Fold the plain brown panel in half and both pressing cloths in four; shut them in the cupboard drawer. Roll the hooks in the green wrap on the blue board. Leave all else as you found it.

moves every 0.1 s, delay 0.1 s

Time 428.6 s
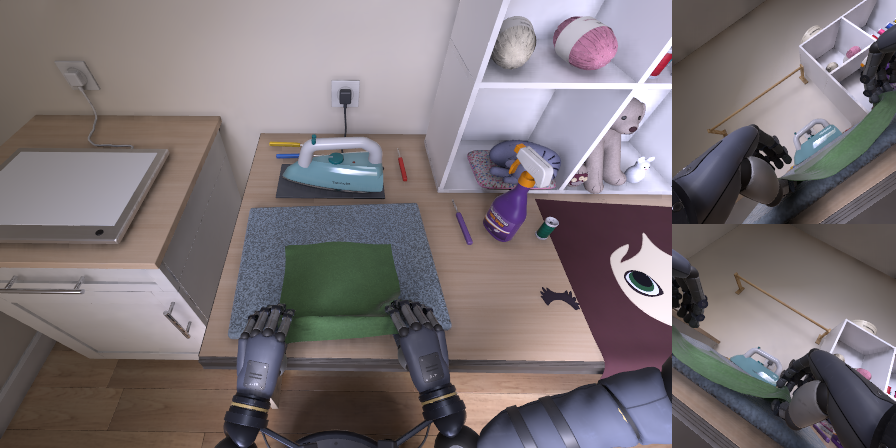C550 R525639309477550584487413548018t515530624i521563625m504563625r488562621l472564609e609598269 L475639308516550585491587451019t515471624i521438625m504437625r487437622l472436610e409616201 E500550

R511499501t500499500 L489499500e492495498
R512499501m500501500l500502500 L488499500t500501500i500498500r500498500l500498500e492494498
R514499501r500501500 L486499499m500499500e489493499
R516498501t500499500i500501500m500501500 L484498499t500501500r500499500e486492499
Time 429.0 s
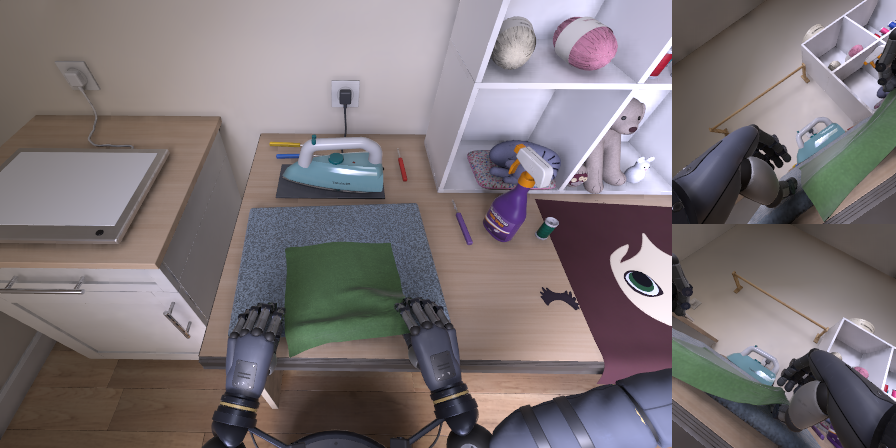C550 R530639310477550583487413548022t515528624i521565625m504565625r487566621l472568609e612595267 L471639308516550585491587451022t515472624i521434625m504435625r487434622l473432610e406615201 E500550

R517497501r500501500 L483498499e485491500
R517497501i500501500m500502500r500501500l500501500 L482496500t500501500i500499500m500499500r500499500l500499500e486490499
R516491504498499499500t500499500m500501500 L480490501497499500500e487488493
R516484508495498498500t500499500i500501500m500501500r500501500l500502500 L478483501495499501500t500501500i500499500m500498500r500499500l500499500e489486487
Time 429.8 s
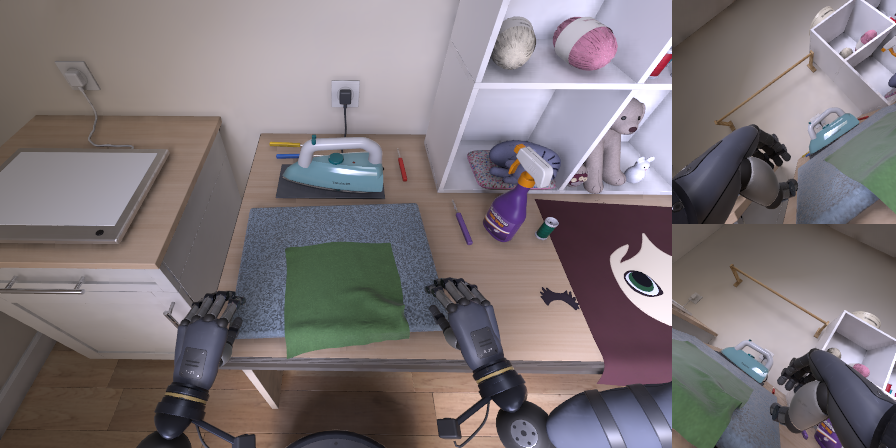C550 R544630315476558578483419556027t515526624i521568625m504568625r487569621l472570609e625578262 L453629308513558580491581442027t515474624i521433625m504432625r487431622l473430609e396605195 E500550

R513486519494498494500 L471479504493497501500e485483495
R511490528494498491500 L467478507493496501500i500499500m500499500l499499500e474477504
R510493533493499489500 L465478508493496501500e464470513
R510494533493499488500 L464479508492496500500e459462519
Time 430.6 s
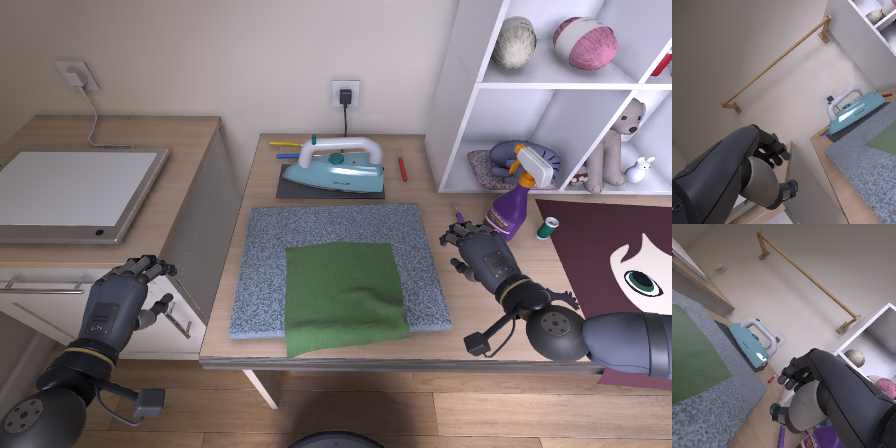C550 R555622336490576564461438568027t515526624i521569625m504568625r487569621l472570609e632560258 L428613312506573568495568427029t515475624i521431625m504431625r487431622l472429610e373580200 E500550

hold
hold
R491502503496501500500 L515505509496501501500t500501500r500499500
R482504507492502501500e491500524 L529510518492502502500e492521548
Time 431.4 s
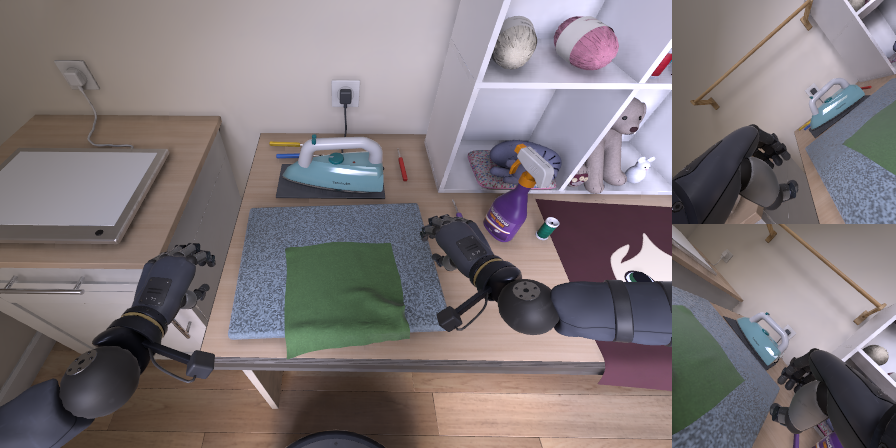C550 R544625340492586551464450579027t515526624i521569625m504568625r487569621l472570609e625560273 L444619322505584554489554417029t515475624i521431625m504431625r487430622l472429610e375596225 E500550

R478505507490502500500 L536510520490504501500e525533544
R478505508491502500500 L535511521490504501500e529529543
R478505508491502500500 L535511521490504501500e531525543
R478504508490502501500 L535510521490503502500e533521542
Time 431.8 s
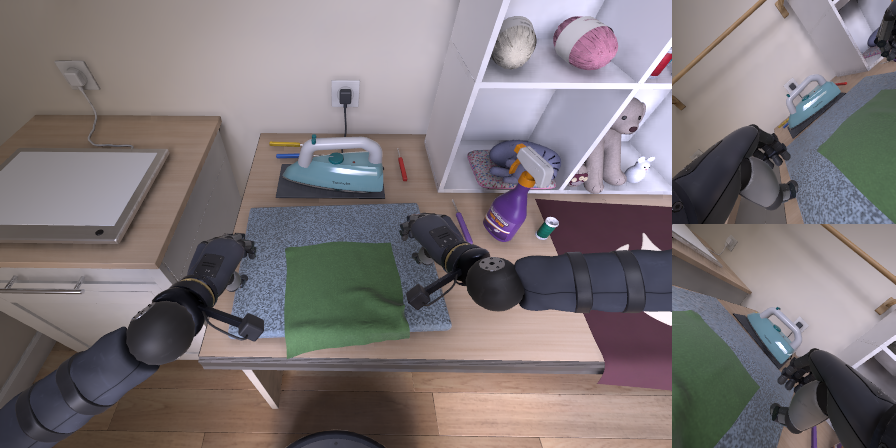C550 R536627343493592540466460585027t515526624i521569625m504568625r487569621l472570609e620559281 L458624329506591542484542411029t515476624i521431625m504431625r487430622l472429610e384606239 E500550

R478505508490502501500 L535511521490503502500
R478505509491502500500 L535511521490503501500t500499500r500501500
R478506508491502500500 L535511520490504501500i500501500m500501500
R480506508491502500500 L533511519491503502500
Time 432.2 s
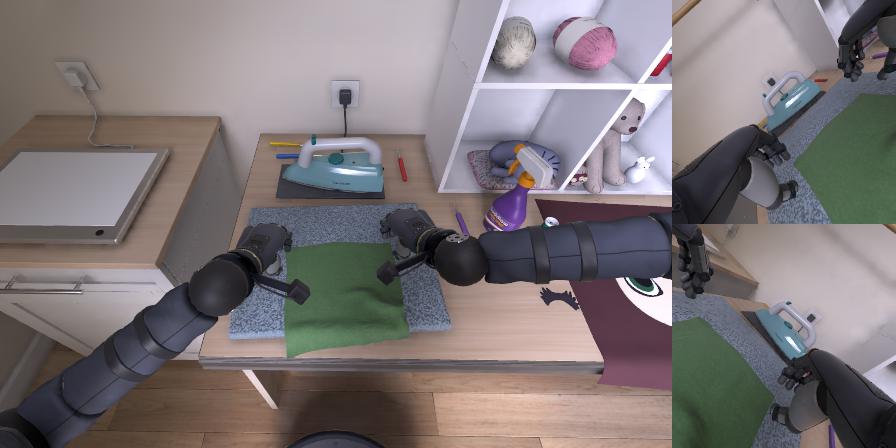C550 R526630346494596526469473591027t515526624i521569625m504568625r487569621l472570609e611558292 L473629337505596527479528406029t515475624i521431625m504431625r487431622l472429610e399614256 E500550

R488511506494501500500 L520514513494502501500
R496516505 L507517507
R500519503 L500519504
R500518503e495509502 L499518504
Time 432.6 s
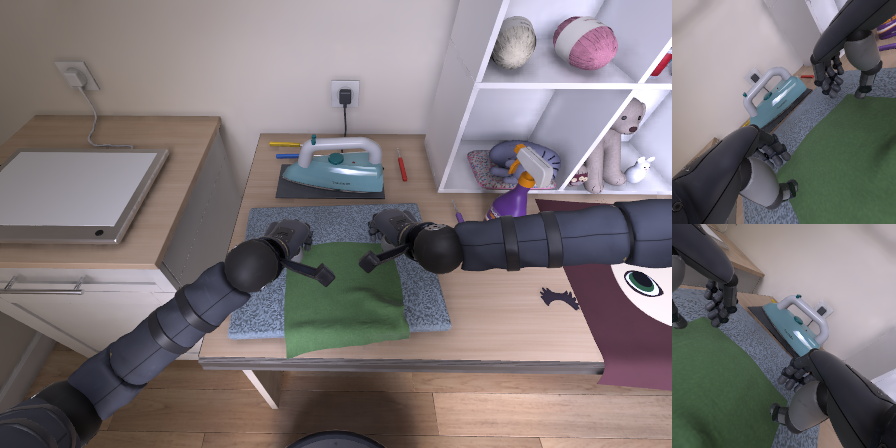C550 R522635348494598519470480593027t515526624i521569625m504568625r487569621l472570609e604560297 L480636342504598520476521405028t515475624i521432625m504432625r487431622l472429610e408616265 E500550

R500514503 L499514503
R500509501 L500509501
R500507500 L500507500
R500506500 L500506500
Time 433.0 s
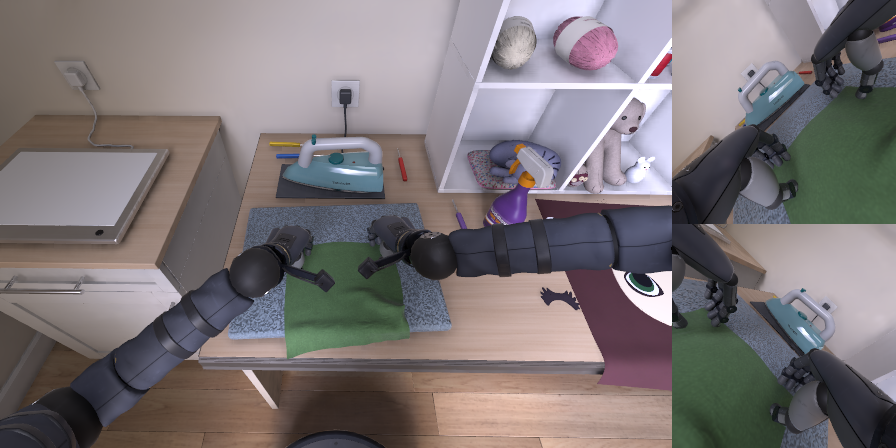C550 R522641349494598519470480593027t515526624i521569625m504568625r487569621l472570609e603563297 L480641343505598520476521405028t515475624i521432625m504432625r487431622l472429610e409617263 E500550

R501503503 L500504503
R501501507 L501502507
R502501509 L501502510
R502501509 L501502511
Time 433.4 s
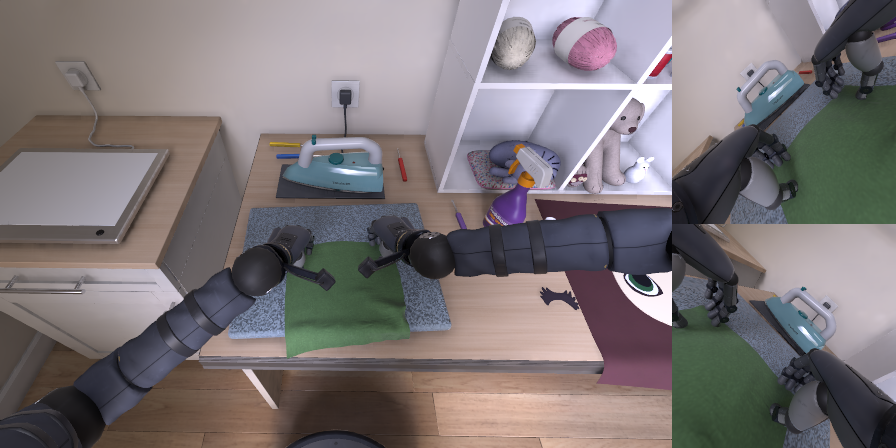C550 R522642351494598520470479593027t515525624i521569625m504568625r487569621l472570609e602564298 L481642345505598520476521405028t515475624i521432625m504432625r487431622l472429610e409617263 E500550

R502501509 L501502511t501500500e502497509
R501501508 L501502510
R501501505 L501502507
Rt499500500 Lt500499500
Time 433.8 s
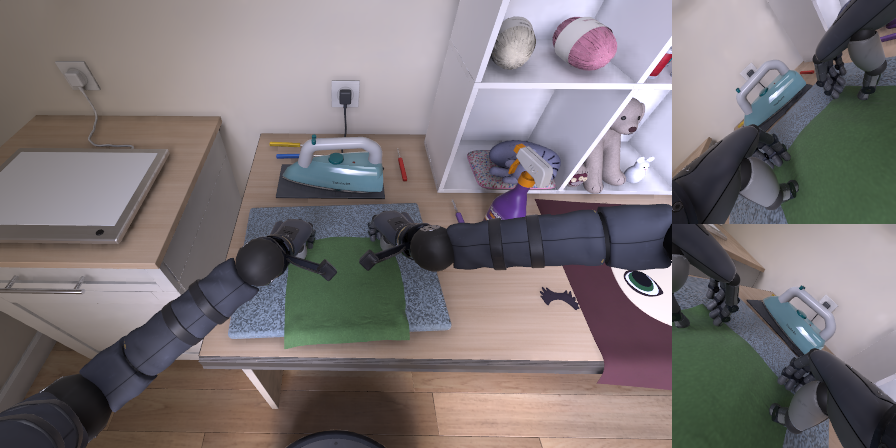C550 R523642354494598519470480593028t515525624i521569625m504568625r487569621l472570609e602563298 L481642349505598520476521405028t515476624i521432625m504432625r487431622l472429610e410616267 E500550

hold
hold
R500501501 L500501504
R500499501 L500499507
R500491501 L499491506t500499500
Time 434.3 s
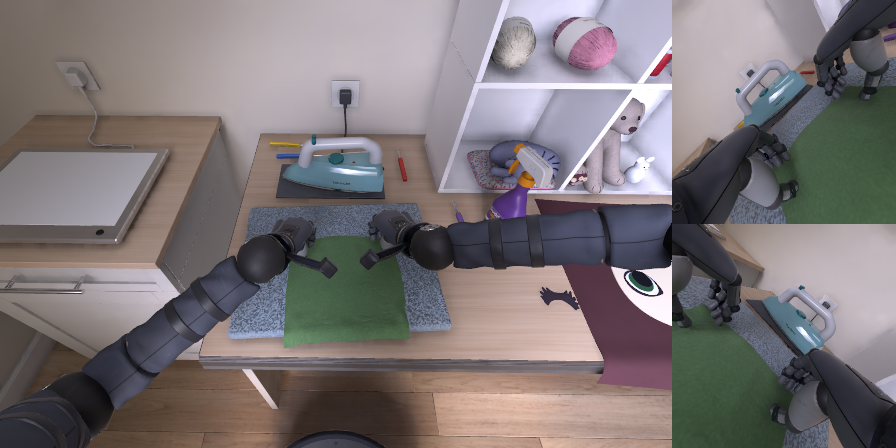C550 R523642354494598520470480593028t515525624i521569625m504568625r487569621l472570609e602563299 L481642350505598520476521405028t515475624i521432625m504432625r487431622l472429610e411616268 E500550

R502483501e504486500 L498481502t500501500i500499500m500499500r500499500l500499500
R510482504502497496500 L489474496503498500500
R520486507505493492500 L479471492504495500500t500502500i500498500m500498500r500498500l500498500
R525489509505492490500 L474471490505494499500l500499500
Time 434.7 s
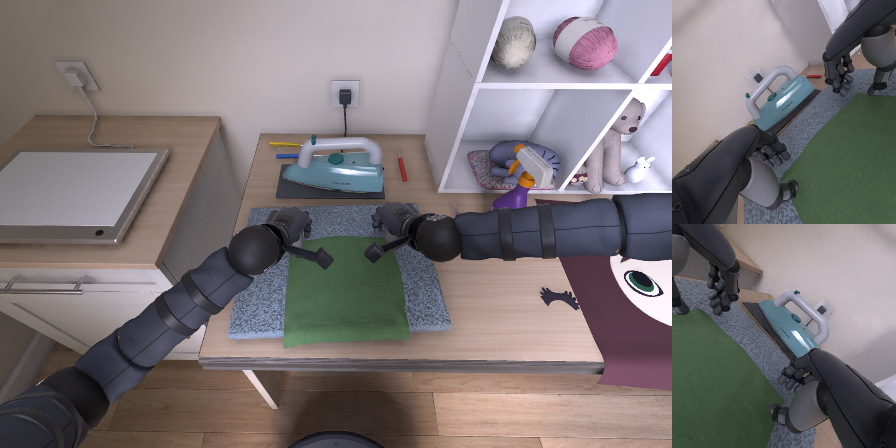C550 R526636356497598522467479592028t515525624i521569625m504568625r487569621l472570609e603559298 L478634350504597523478523405029t515475624i521431625m504431625r487430622l472428610e410615269 E500550

R525490509505492490500 L474471491505495499500t500502500i500498500m500498500r500498500l500498500
R525490510506492490500e509483494 L474471491505495500500
R525491509506492489500e510483493 L474471491505494500500t500502500i500498500m500498500r500498500l500498500
R525490509505492489500 L474471491505494499500
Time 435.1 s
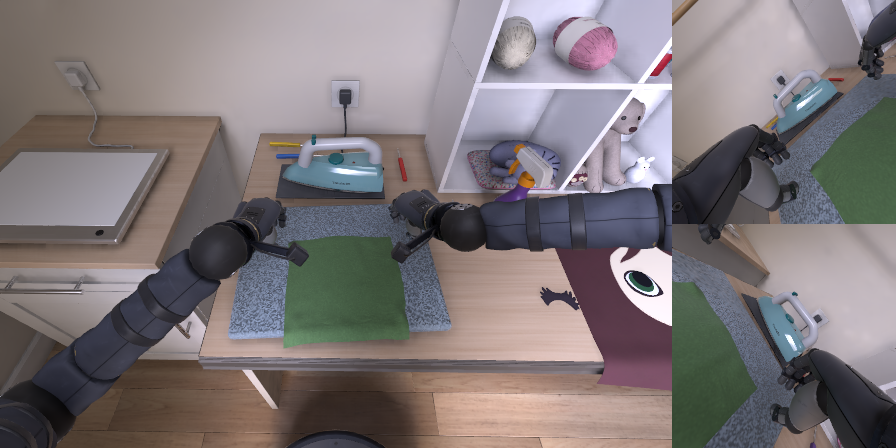C550 R538632360509595530452477585028t515525624i521569625m504568625r487569621l472570609e608552295 L467621346503595530486531406033t515477624i521429625m504429625r487428622l472426610e402612264 E500550

R526490509505492490500 L474471491505495499500t500502500i500498500m500498500r500498500l500498500
R526491510505492490500 L474471491505495500500
R526491510505492490500 L474471492505495500500t500502500i500498500m500498500r500498500l500498500e481488495
R526491510505492490500e511495488 L474472492504494500500e481487495
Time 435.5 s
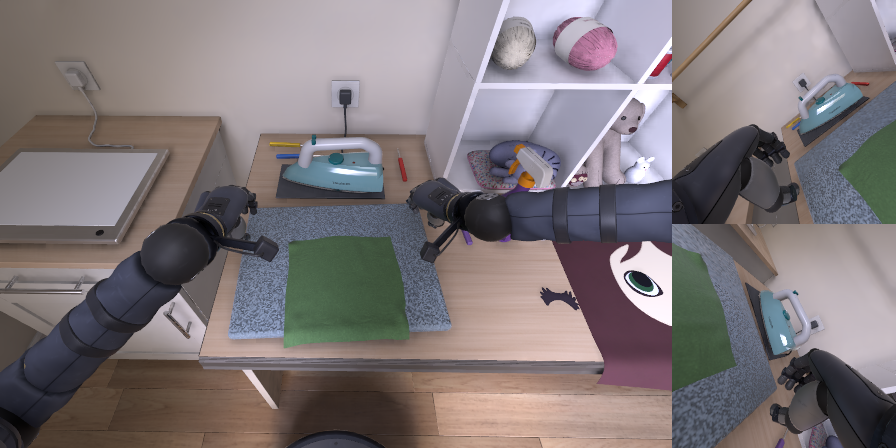C550 R549628365519590539439480577028t515525624i521569625m504568625r487569621l472570609e612547291 L455609343501592538494538408037t515479624i521427625m504427625r487426622l472424610e394609261 E500550

R524491508505492490500e513501486 L476473492504495500500
R515495505 L485483494503497500500
R505498502502499498500 L495494498
hold
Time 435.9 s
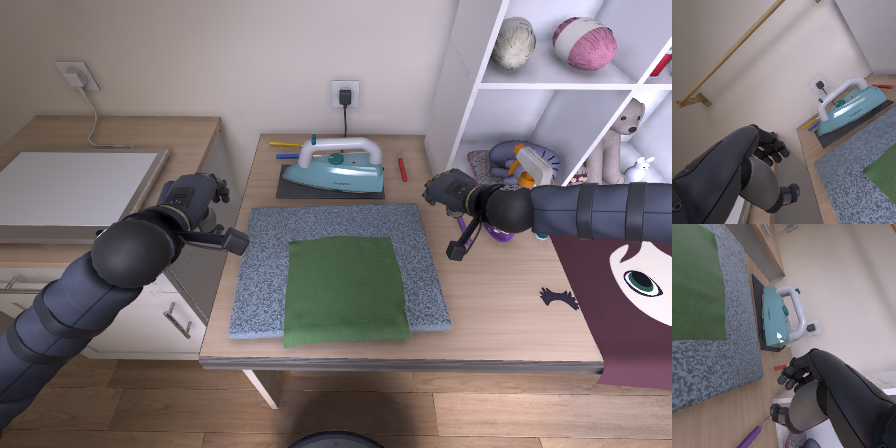C550 R557624368525585546431483570028t515525624i521569625m504568625r487569621l472570609e617546287 L447600340499590543500543410039t515480624i521426625m504426625r487425622l472423610e387604258 E500550

R499500500500500500500
hold
hold
hold
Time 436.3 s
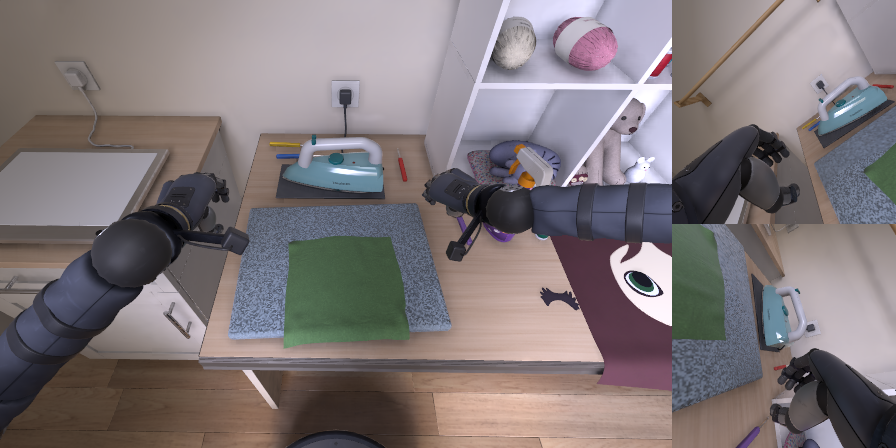C550 R557624368525585546431483570028t515525624i521569625m504568625r487569621l472570609e617546286 L447600341499590543500543410039t515480624i521426625m504426625r487425622l472423610e387604258 E500550

hold
B503500506
B510500520
L499501500 B519501537
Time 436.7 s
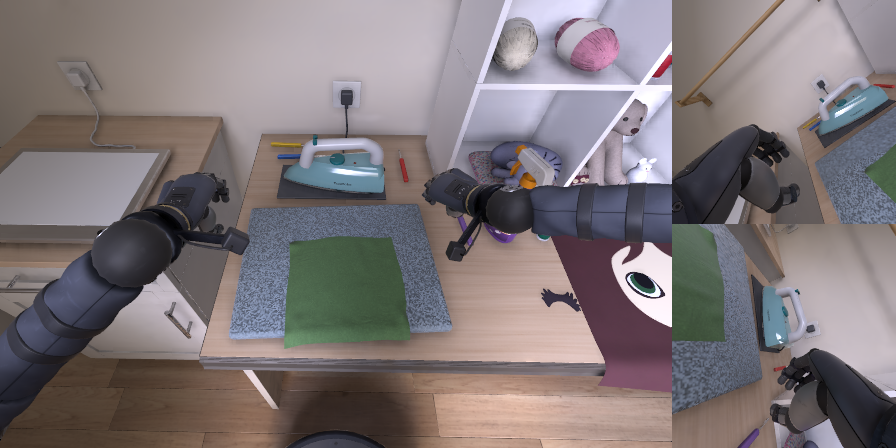C550 R557624368525585546431482570028t515525624i521569625m504568625r487569621l472570609e617546286 L447599341499590543499543410039t515480624i521426625m504426625r487425622l472423610e387604259 E500550

R498502503 L498502502 B524501546
B523501542
B515500527
hold
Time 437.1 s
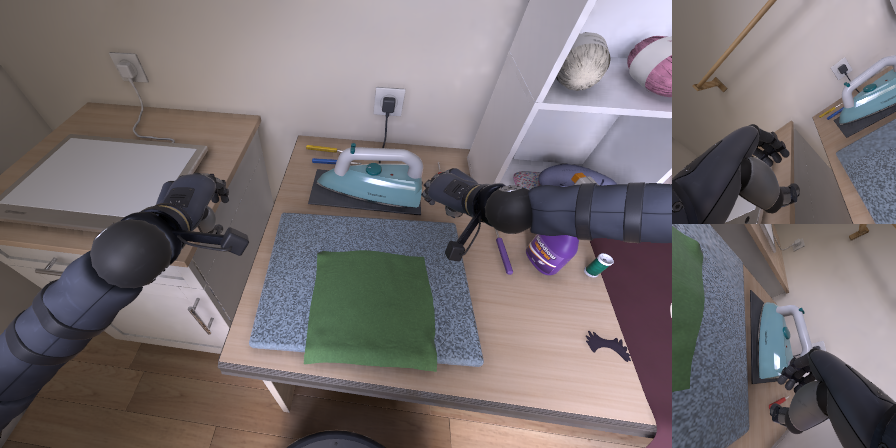C550 R557625367525585546431483570028t515525624i521569625m504568625r487569621l472570609e618546283 L447600340499591542500542409039t515480624i521426625m504426625r487425622l472423610e388604257 E500550

R503497495 L503497496
hold
hold
hold
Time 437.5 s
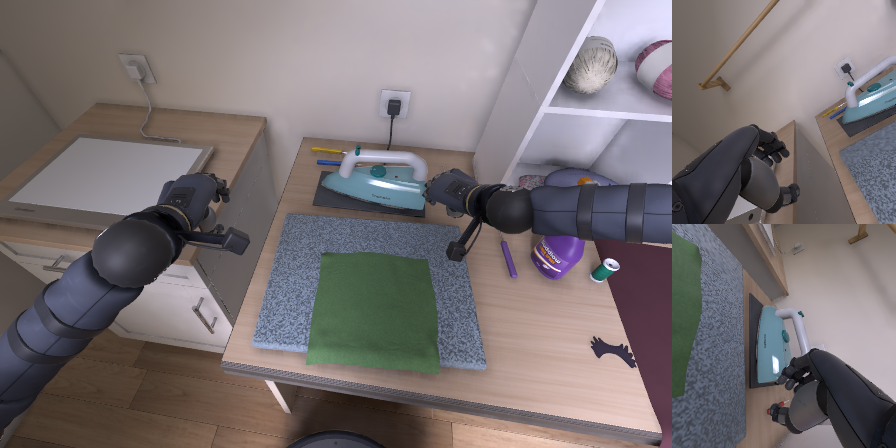C550 R557624368525585546431482570028t515525624i521569625m504568625r487569621l472570609e617546287 L447599341499590543499543410039t515480624i521426625m504426625r487425622l472423610e387604259 E500550

hold
hold
hold
hold
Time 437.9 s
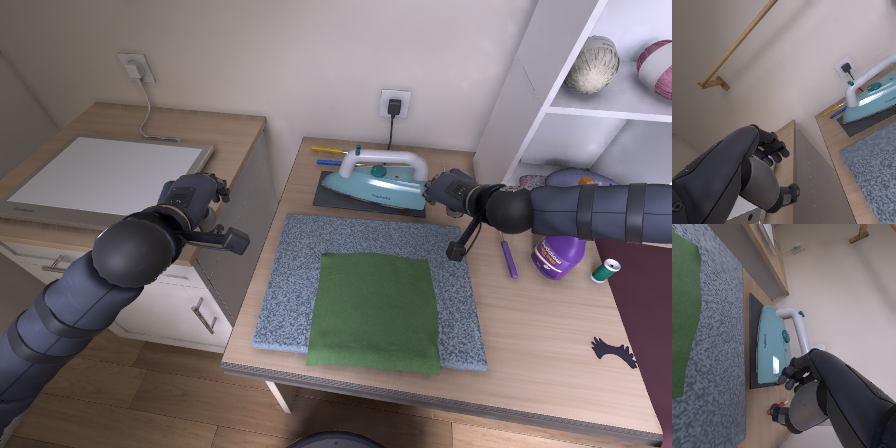C550 R557625368525585546431482570028t515525624i521569625m504568625r487569621l472570609e617546286 L447600341499590543500543410039t515480624i521426625m504426625r487425622l472423610e387604259 E500550

hold
R506505508501498498500m500501500l500501500
R512509516502496497500t500499500r500501500
R514511519503495497500l500501500
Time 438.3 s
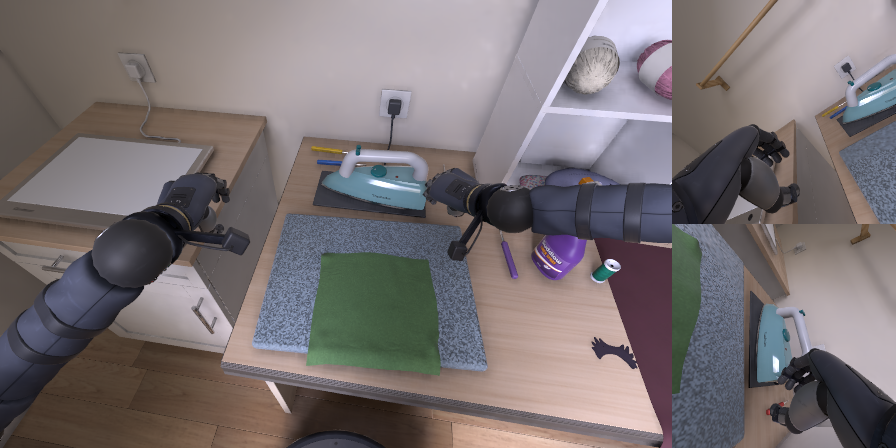C550 R559626370526584547429483569028t515525624i521569625m504569625r487569621l472571609e617547287 L447600341499590543500543410039t515480624i521426625m504426625r487425622l472423610e387604258 E500550

R514511520503495497500i500501500m500501500l500501500
R514511520503495496500
R513510520504495496500r500501500l500501500
R513510519504495496500
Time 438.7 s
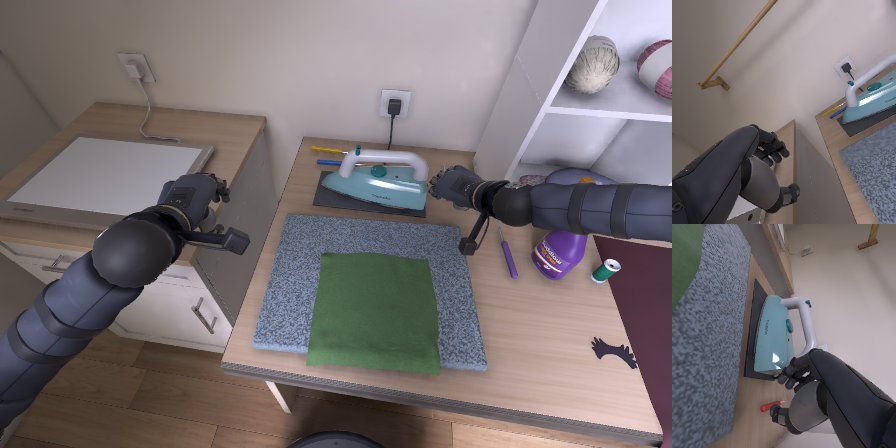C550 R565630379526581553423484562030t514524624i521569625m504570625r487570621l472572609e615550288 L447600341499590543500543410039t515480624i521426625m504426625r487425622l472423610e387604258 E500550

R514511519503495496500t501499500i500501500m500501500l500501500
R514511520503495497500
R513511520503495497500t500499500
R510511520
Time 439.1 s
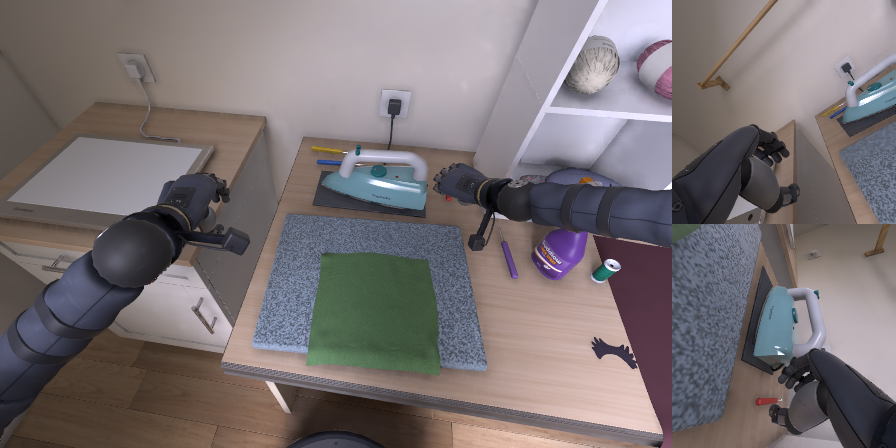C550 R571635387526577558418486556031t515524624i521570625m504571625r487571622l473573609e613556290 L447600341499590543500543410039t515480624i521426625m504426625r487425622l472423610e387604258 E500550

R507511522
R505512523
R505512523
R505512523
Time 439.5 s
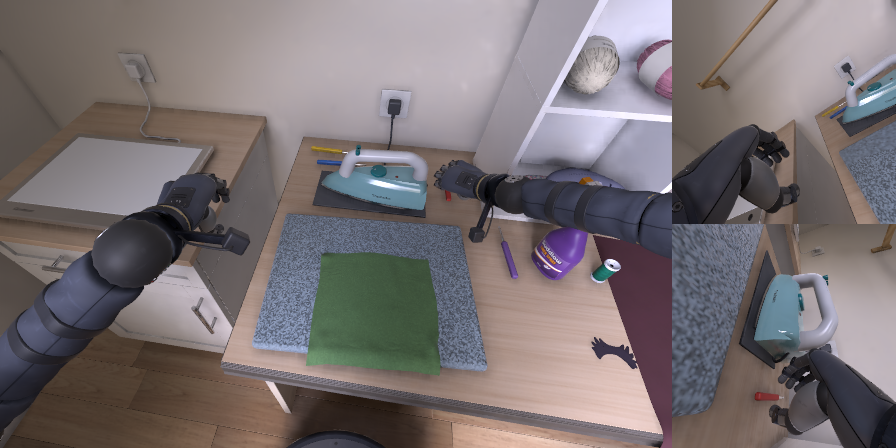C550 R574641398526576559417486554032t515523624i521570625m504571625r487571622l473573609e606564295 L447600341499590543500543410039t515480624i521426625m504426625r487425622l472423610e387604258 E500550

R505510521
R502506513
R501502504
hold
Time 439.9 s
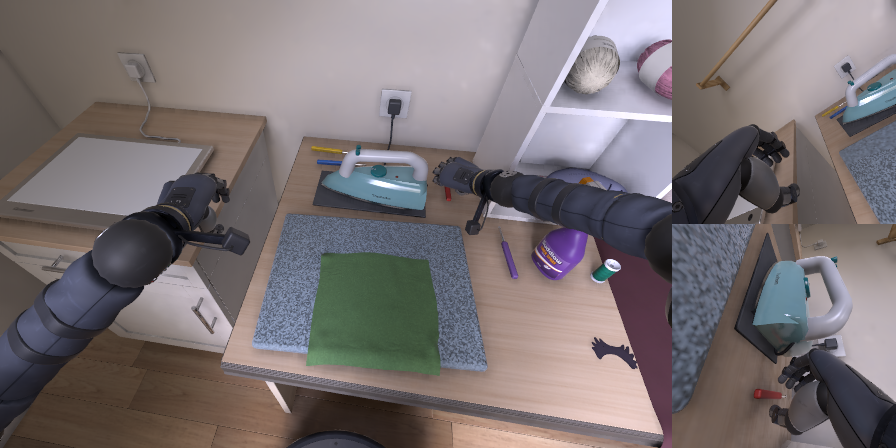C550 R575644404526576559417486554032t515523624i521570625m504571625r487571622l473573609e600568298 L447600340499591543500543409039t515480624i521426625m504426625r487425622l472423610e387604258 E500550

hold
hold
hold
R500503503i500499500m500499500
R500507506i500501500m501500500r500499500l500499500
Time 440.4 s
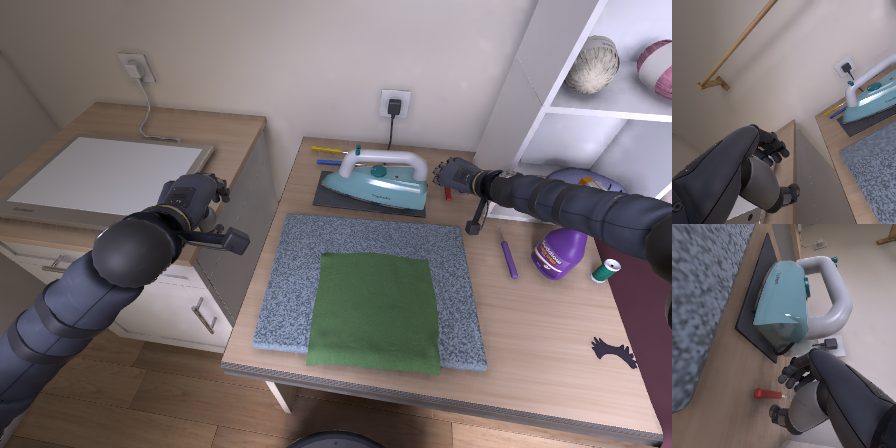C550 R575644404526576559417486554032t515523624i521570625m504571625r487571622l473573609e600569298 L447600341499590543500543410039t515480624i521426625m504426625r487425622l472423610e387604258 E500550

R500509507t500505499i500499500m500499500
R500509506t500501500
R500507504t500504500
R500506502t500498500
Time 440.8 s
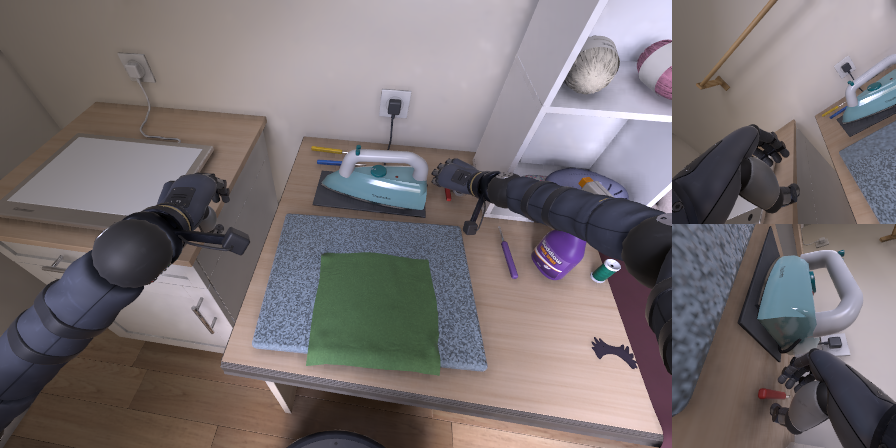C550 R576647407526576559417486554028t515526624i521570625m504570625r487570621l473572609e596573299 L447600340499590543500543409039t515480624i521426625m504426625r487425622l472423610e387604258 E500550

R500504501
R500504501
Rt501498501
Rt502498501
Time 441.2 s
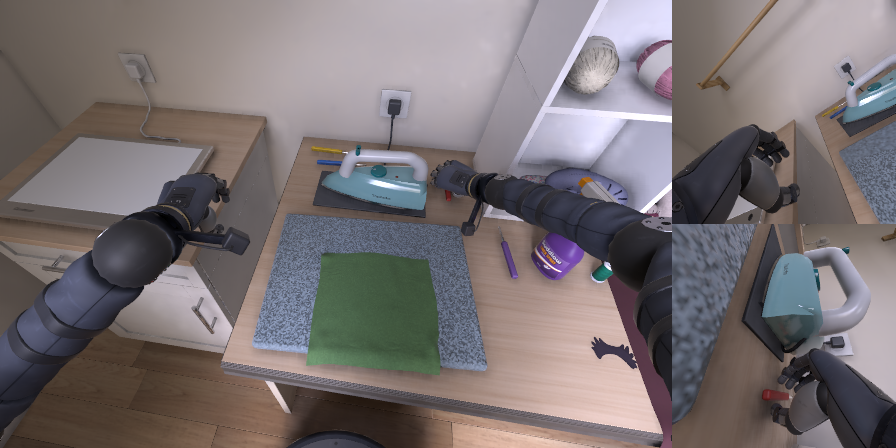C550 R576649408526576560417486554029t513526623i521569625m504570625r487570621l473572609e594575300 L447600341499590543500543410039t515480624i521426625m504426625r487425622l472423610e387604259 E500550

hold
hold
R500501500t502500500r500496500l500496500
R500500500t502505500i500498500m500499500r500495500l500495500
Rt503511498i500495499m500497499
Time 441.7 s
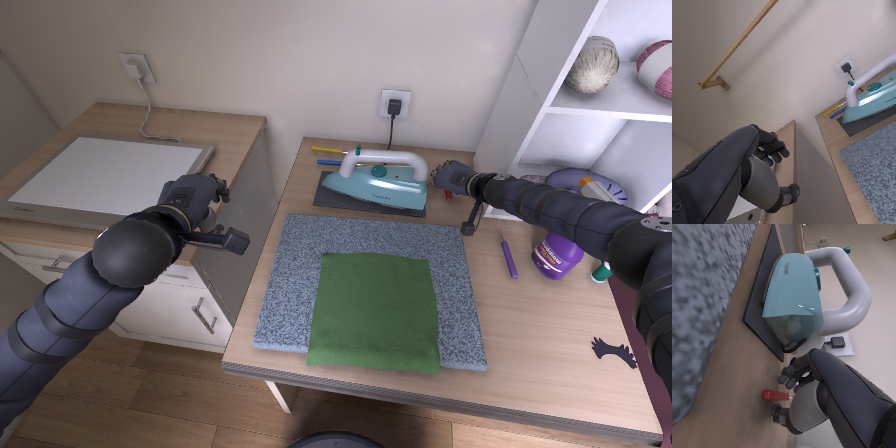C550 R575649408526576560417486554029t513525624i521569625m504570625r487568622l473570609e594575300 L447600341499590543500543410039t515480624i521426625m504426625r487425622l472423610e387604258 E500550

Rt503518495i500491498m500495498r500498500l500498500
Rt503517495i500491498m500494499r500498500l500497500
Rr500498500
Rt501504499r500497500l500497500
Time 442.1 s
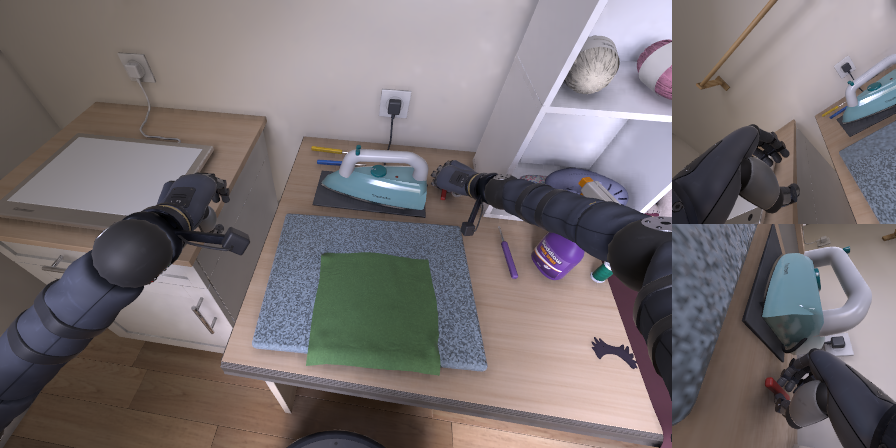C550 R575649407526576559417486554009t516540621i521563624m504565624r487564621l473565609e594575300 L447600341499590543500543410039t515480624i521426625m504426625r487425622l472423610e387604258 E500550

Rt500505499i499493498m500496499r500497500l500497500
Ri499492498
Rt500507498
Rt501509497i500492498m501496499r500498500l500499500
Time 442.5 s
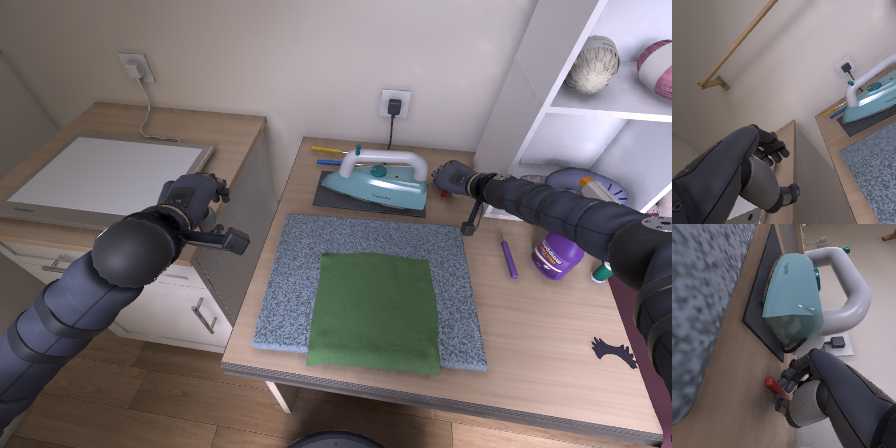C550 R575649407526576560417486554009t516539622i520562624m504563624r487561621l473562609e594575300 L447600341499590543500543410039t515480624i521426625m504426625r487425622l472423610e387604258 E500550

Rt501510497l500499500
Ri500492498
Rt501511496i500491497m500495498l500499500
Rr500499500l500499500
Ri499490497l500499500
R500499500
